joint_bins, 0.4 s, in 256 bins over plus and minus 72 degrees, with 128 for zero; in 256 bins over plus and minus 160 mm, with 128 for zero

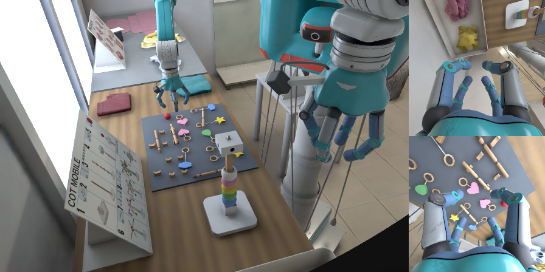R joints 52 84 -88 114 -106 54 -10, 331 -426 166, 0 -1 -100, -55 -84 1, 65, tips 0 -40 123, 40 0 123, 0 39 123, -39 0 123. L joints 96 39 -70 43 -86 103 -65, 604 256 495, 0 0 -100, 0 -100 0, 30, tips 0 22 123, 22 0 123, 0 -22 123, -22 0 123. Torso joints 636. Base. Camera 946 348 771, -55 -56 -62, -68 73 -6

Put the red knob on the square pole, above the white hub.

112 133 123 108 135 105 102 133 128 128 128 128 128 128 128 128 128 128 128 128 128 128 128 128 128 128 128 61 128 128 128 128 128 128 128 128 128 128 128 128 128 128 128 128
